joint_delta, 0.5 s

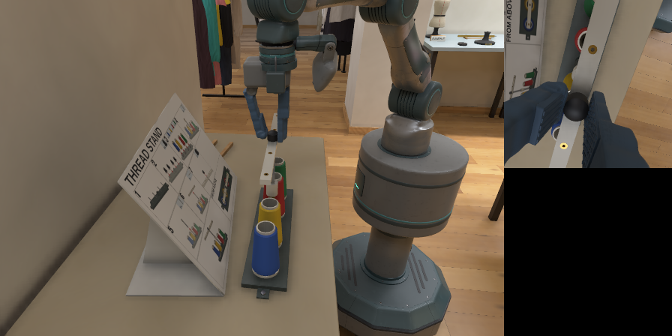R joints -52 36 55 1 91 -39, 426 506 257, -3 -1 -100, -100 -1 3, 20. Torso joints 22. Base. Camera 378 1143 558, 14 -85 -51, -99 -15 -2

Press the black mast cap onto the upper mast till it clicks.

R500500506500494500480
